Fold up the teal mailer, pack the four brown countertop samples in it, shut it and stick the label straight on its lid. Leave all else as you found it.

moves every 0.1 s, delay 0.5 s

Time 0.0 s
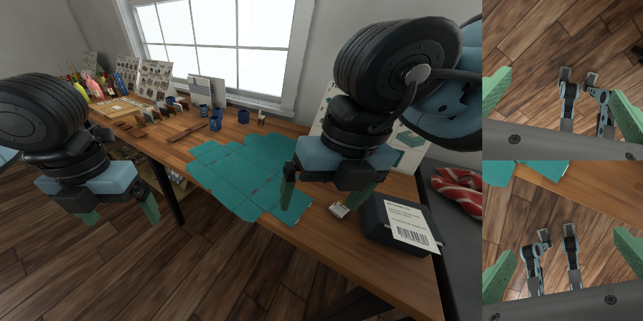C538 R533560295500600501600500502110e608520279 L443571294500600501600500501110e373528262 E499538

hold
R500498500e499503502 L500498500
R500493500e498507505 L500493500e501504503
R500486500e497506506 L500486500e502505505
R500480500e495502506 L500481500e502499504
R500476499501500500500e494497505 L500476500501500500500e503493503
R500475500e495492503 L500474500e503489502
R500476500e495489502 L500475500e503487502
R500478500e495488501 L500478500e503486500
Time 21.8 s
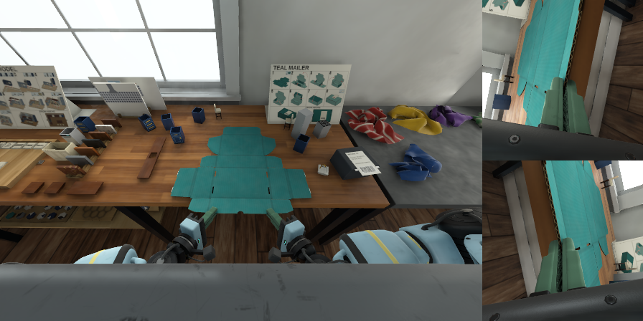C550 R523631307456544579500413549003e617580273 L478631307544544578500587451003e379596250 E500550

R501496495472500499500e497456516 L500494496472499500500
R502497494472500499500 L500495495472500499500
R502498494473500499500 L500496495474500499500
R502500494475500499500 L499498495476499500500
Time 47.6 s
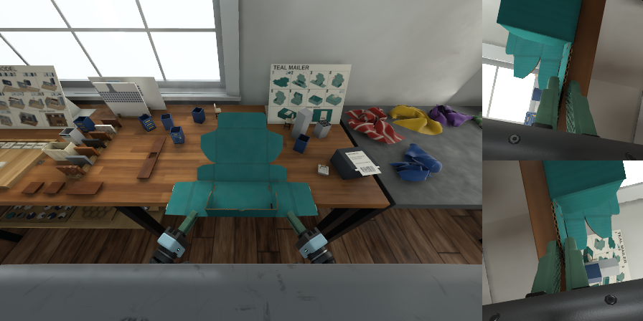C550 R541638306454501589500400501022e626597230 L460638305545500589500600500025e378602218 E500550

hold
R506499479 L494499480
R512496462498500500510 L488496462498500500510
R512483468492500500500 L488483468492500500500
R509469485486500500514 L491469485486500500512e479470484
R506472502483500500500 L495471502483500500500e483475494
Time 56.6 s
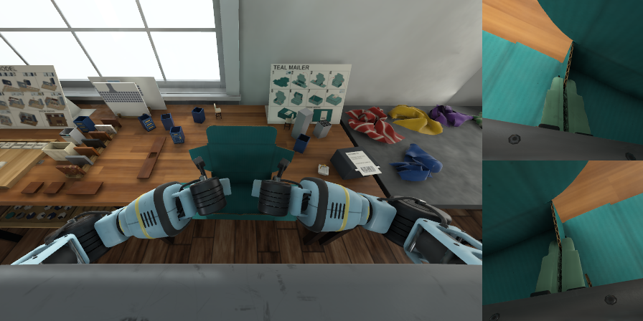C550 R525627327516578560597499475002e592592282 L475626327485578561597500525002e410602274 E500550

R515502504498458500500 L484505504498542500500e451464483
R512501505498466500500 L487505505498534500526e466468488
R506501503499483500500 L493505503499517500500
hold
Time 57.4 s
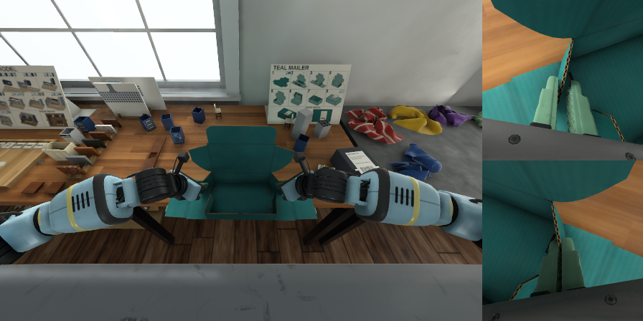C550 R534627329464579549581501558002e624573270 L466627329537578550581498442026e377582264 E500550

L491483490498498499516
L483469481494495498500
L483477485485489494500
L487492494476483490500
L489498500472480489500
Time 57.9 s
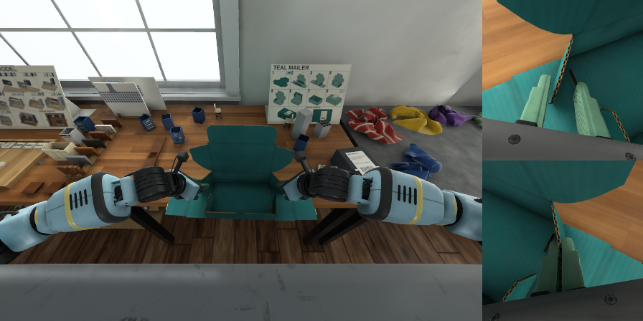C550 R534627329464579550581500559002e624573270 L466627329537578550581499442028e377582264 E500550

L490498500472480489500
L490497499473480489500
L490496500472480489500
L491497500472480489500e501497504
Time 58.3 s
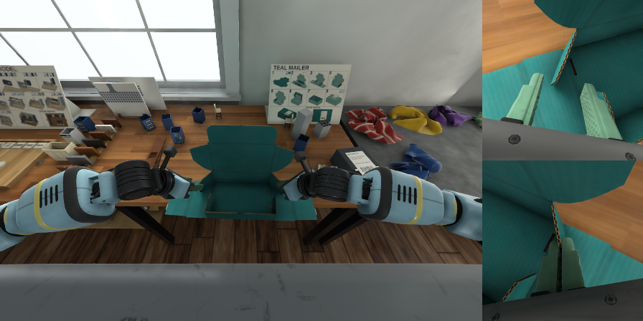C550 R534627329464579549581500559002e624573271 L460618323537583541587484454044e372575263 E500550

L492497501473479489508
L493498502472479489500
L494500504473480489500
L496503507473480489500
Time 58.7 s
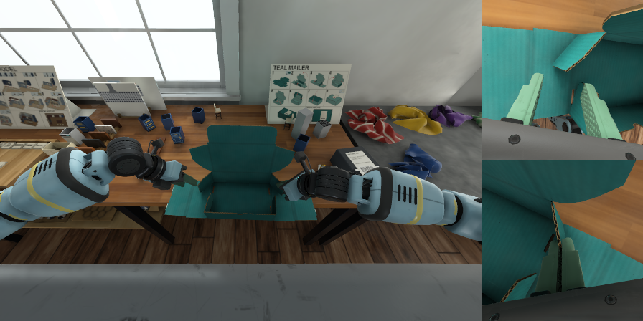C550 R534627329463579549581501559002e624573270 L455617323543589516590457495044e373574264 E500550

L497505510473480489500
L498506512473480489500
L498507512473480489500
L498506513473480489500
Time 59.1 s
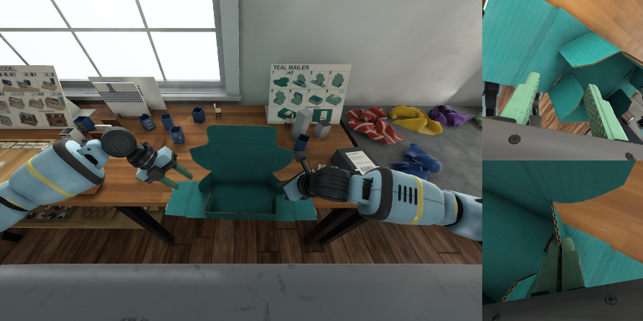C550 R534627329463579549581501559002e624573270 L452616324557582495576450542052e374575265 E500550

L499507514473480489500
L508513515477483491500
L515516515482486493500
L512511509490492496500e510506506
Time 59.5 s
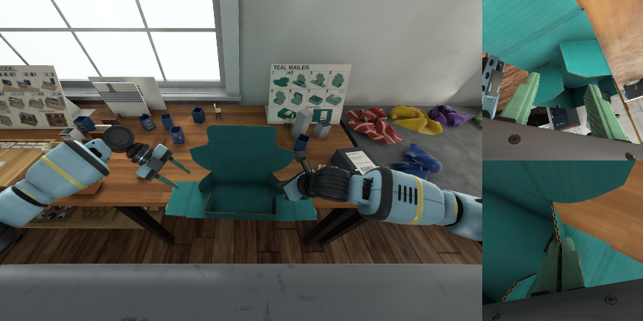C550 R534627329463579549581501559002e624573270 L450618328573566483549466580052e378580267 E500550

L504504503
hold
hold
L515507503500501500506
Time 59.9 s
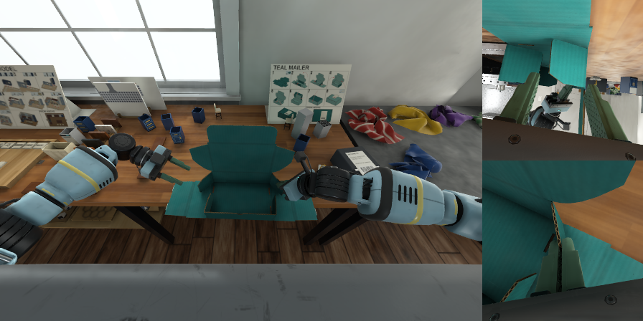C550 R534627329464579549581501559002e624573270 L452622334587547484521495598052e385586270 E500550

L530513504500503500510
L535512502
L531508499
L529506498
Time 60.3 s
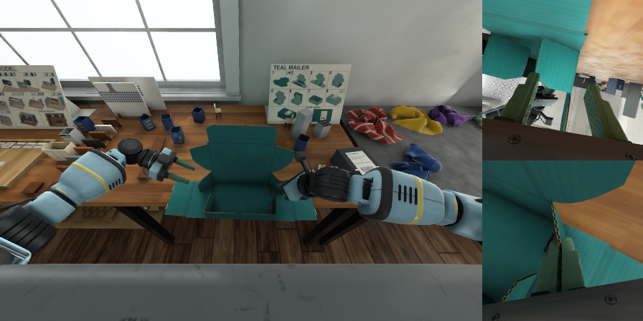C550 R534627329463579549581501559002e624573270 L454624336589544485516500599052e385586271 E500550

L527504499500500500482
L520502501
L513501502500500500462
L506501503
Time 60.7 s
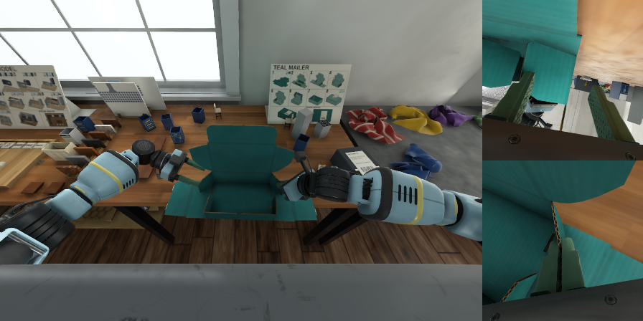C550 R534627329463579549581501559002e624573270 L467629337588544483519500598062e393589275 E500550

L502501503
hold
hold
L500500501500500500490
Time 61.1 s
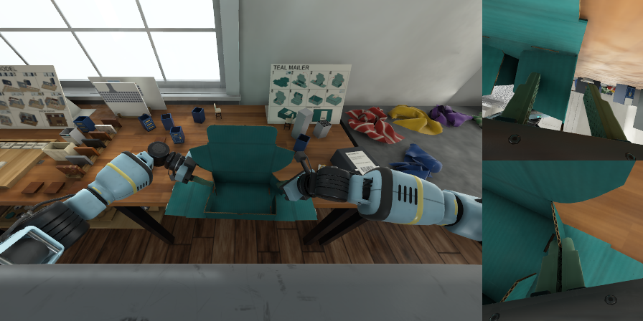C550 R534627329463579549581501559002e624573270 L476630337588544483519500598031e397591277 E500550

L500500500500500500490
L500500500500500500495
L500500500500500500495
hold
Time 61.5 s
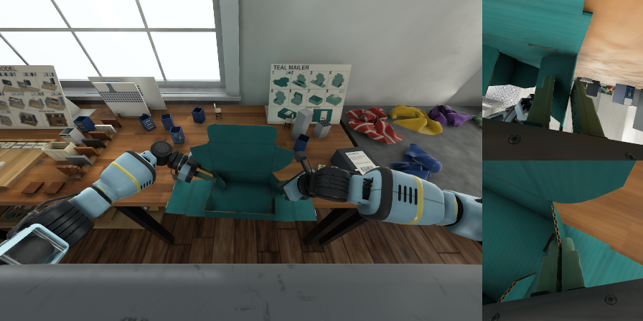C550 R534627329464579549581500559002e624573270 L477630338588544482519500598020e398591277 E500550

hold
hold
L500500499500501500490
hold
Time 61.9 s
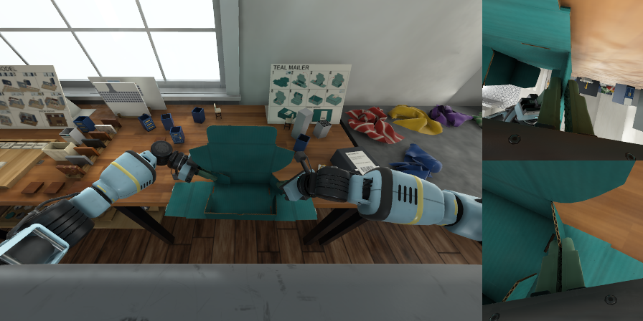C550 R534627329463579549581501559002e624573270 L477630338588544483519500598006e398591277 E500550

hold
hold
L500500499
hold
hold
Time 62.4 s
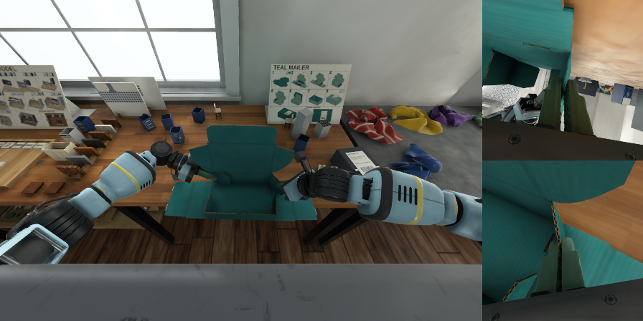C550 R534627329463579549581501559002e624573270 L477630338589544484518500598005e398591277 E500550

R495502497499515499500
R490503494499530499500
R488503495500535499500e463530518
R487503497500534499520e457527521
R485504498500523499500
R482504498500510500540
R479502500501503500528
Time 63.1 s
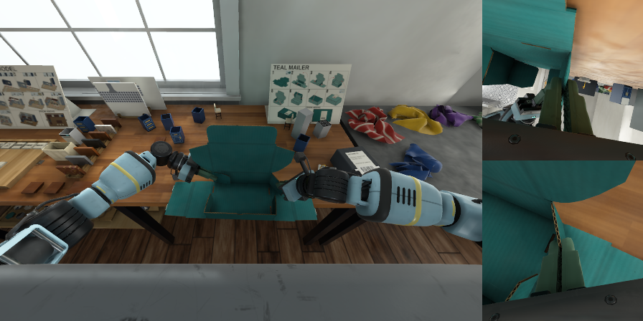C550 R532627328472579555589500546002e618579273 L477630338589543484518500598005e398591277 E500550

R477502502
R480500505
R484500508
R487500512
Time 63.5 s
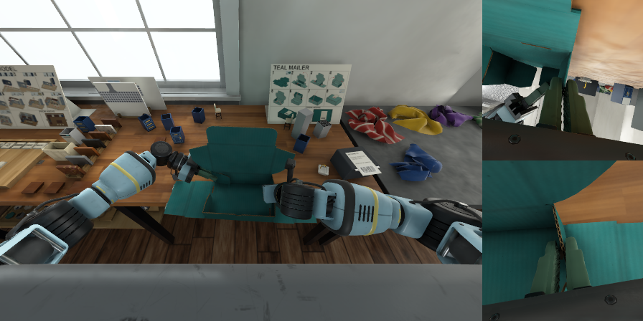C550 R526627326497578562600499506023e603588279 L477630338588543483519500598005e398591277 E500550

R490500514e490496508
R493499514
R497500513
R499500509
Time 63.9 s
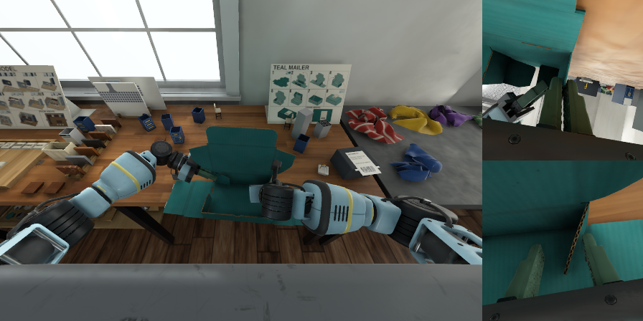C550 R518628327498578563600499504044e594591283 L477630338588543482519500598005e399591277 E500550

hold
R502500496
R504498487
R506487475
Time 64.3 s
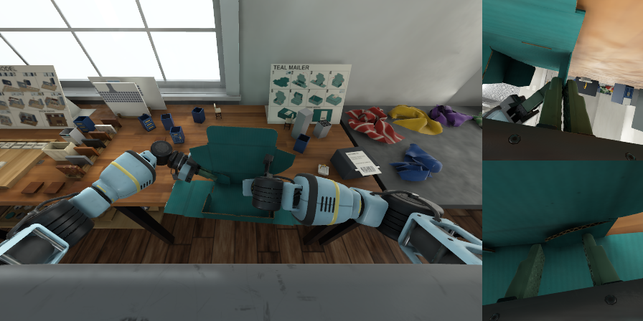C550 R514628333498578563600499504044e590589285 L477630338589544484518500598005e398591277 E500550

R510475468499499501460e514495496
R523476472498498504460e531490490
R535484480497497508460e549487479
R542491485495495510500e560482468
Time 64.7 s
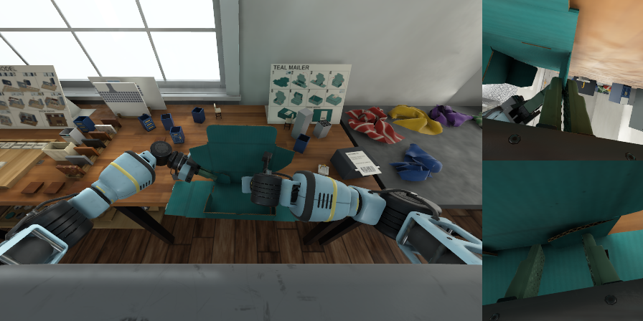C550 R514628332498578563600499504044e591590284 L477630338589543483518500598005e398591277 E500550

R544492490495494511500e562475460
R545494495495495511500e558469456
R545495497495495511500e552463453
R544496492494494511500
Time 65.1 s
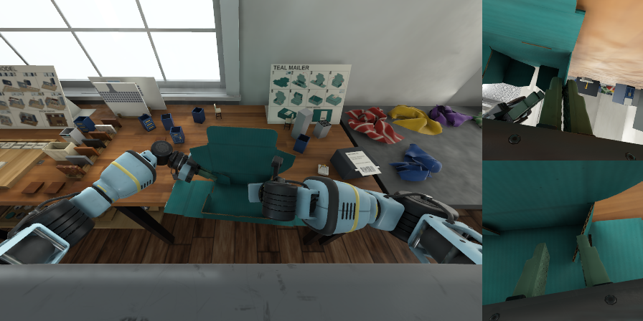C550 R522619321493579561600504507018e605587279 L477630338588544482520500598005e399591277 E500550

R545499484494494512500
R543507481493494513500
R540514483492494513500
R534518487492496512500
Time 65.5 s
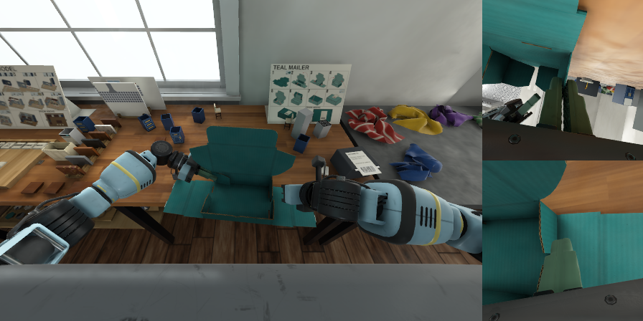C550 R541616317475581554597521514000e630573260 L477630338588544482519500598005e398591277 E500550

R527520490492496511500
R523523491492496510500
R520528492493496510500
R515534493493496510500
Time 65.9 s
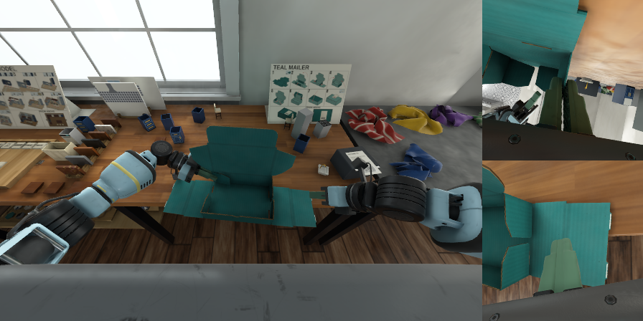C550 R560617310456579542590539519000e644556238 L477630338588544482519500598005e398591277 E500550

R498537497495497507500
R479538502498498503500
R470538505499499501500
R470535505
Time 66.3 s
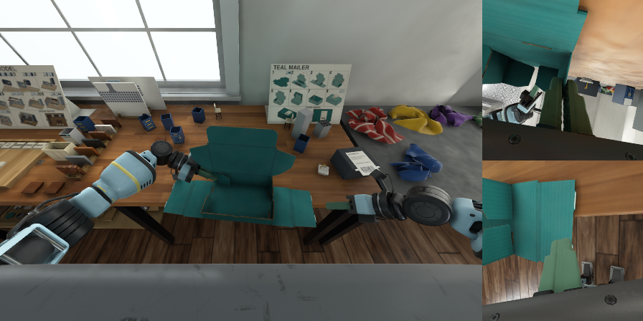C550 R573629306440575529580557518000e645553233 L477630338588544482519500598005e398591277 E500550

R482521503
hold
R500500499
hold
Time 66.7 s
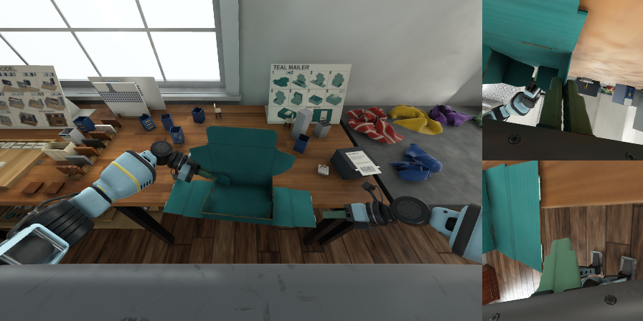C550 R569643306434571523575564518000e641565240 L477630338588544482519500598005e398591277 E500550

R499499499
R497492494500502500500
R494484489500504500500
R493479488500505500500
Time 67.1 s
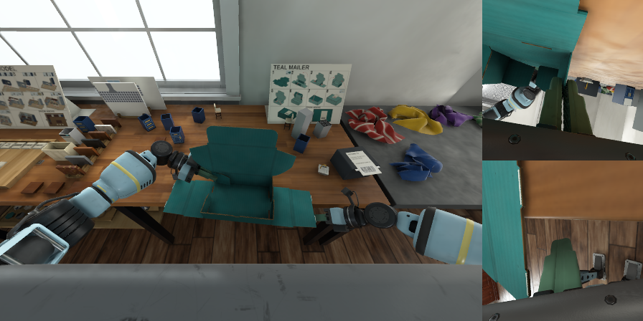C550 R563651307434571523575564518000e639570243 L477630338588544482520500598005e398591277 E500550

R493477490500504500520
R493476495
R493475499
R493475502
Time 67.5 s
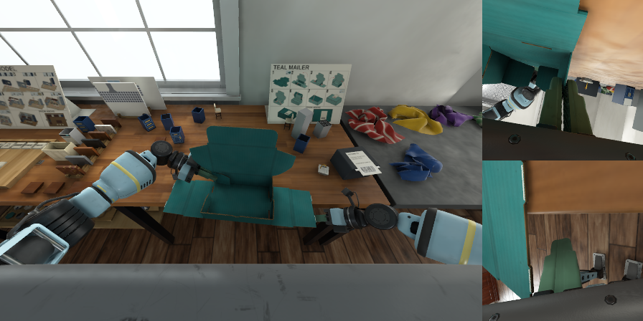C550 R562649305435572524575564516000e640567241 L477630338588544482519501598005e398591277 E500550

R493475503500500500525
R493475505
R491476507500500500536
R488478509
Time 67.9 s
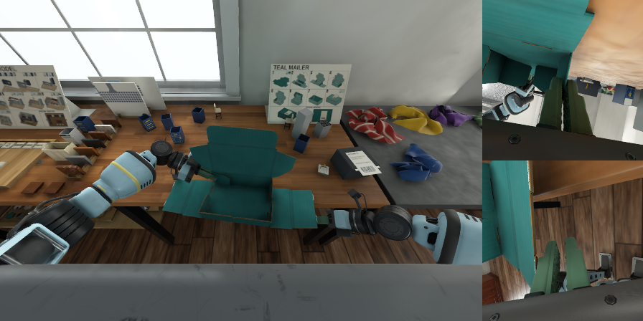C550 R559638301436572527576563513020e642562239 L477630338588543482520500598005e399591277 E500550

R485481510500500500529
R482484510
R479488510
R477491511
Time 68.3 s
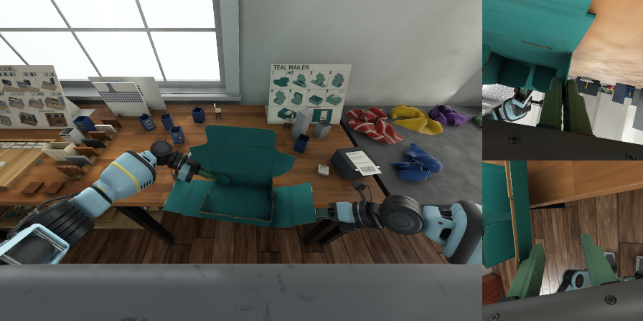C550 R555626303436572528576563512059e643559239 L477630338589543482519500598005e399591277 E500550

R476493511
R476495510
R476497509
R476500511501500500500
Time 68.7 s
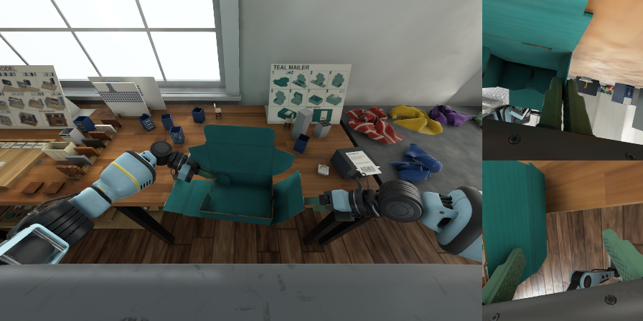C550 R549619307436572527576563512088e641562245 L477630338589543483519500598005e398591277 E500550

R477503513502500500500
R478507513502500499500e484513520
R479509513502501496486
R482510513502504491500
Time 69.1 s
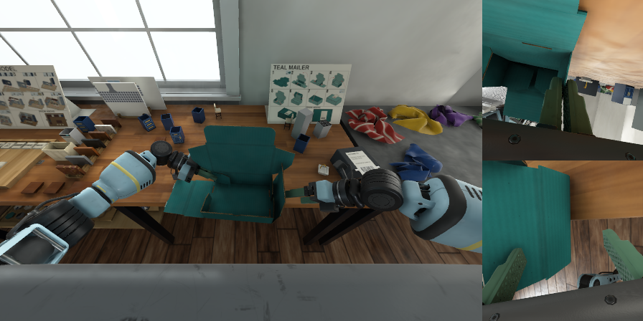C550 R538616311436572527576563513088e635569254 L477630338588543483519500598005e398591277 E500550

R485510512502506486478
R490508510502507483500 L501500499
R495507507501507482500
R498506505501507483500
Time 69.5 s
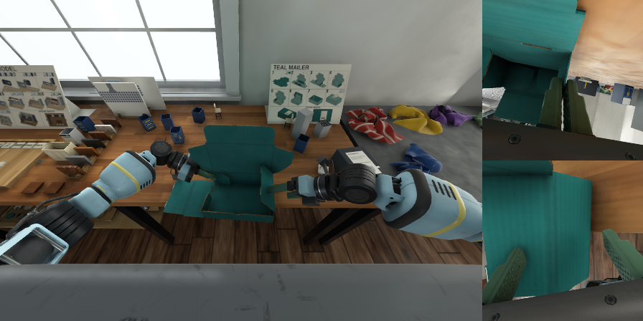C550 R528618317437572529577562514088e628575263 L476630338588544483519500598005e398591277 E500550

R499506505502507483494
R501506504502507482500
R502506504501507483496
R502507504501507483500e472498520
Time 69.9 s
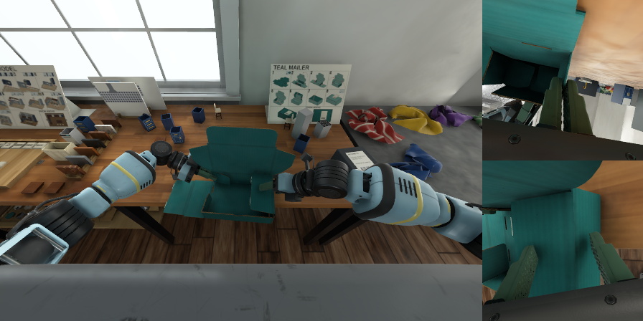C550 R522622321455582535589544509060e617580274 L477630338588544483519500598005e398591277 E500550

R503508504502507484500
R504513505504505488500
R506519506505503493485
R507523508506501497500
